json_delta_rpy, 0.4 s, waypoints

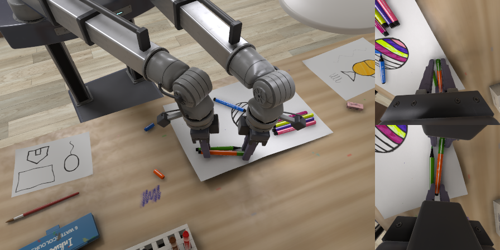R 763 84 36, 8 12 -99, 84 -55 0, 11. L 819 172 34, -5 -6 -100, 84 -54 -1, 18. Camera 1062 -119 641, -53 27 -80, 49 87 -3

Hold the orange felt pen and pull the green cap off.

{"right": {"position": {"x": -1.0, "y": -1.4, "z": 6.0}, "rotation": {"roll": 6.2, "pitch": -4.1, "yaw": -0.2}, "grip": 0.00}, "left": {"position": {"x": -1.1, "y": -1.4, "z": 0.0}, "rotation": {"roll": -0.3, "pitch": -0.2, "yaw": 0.9}}}
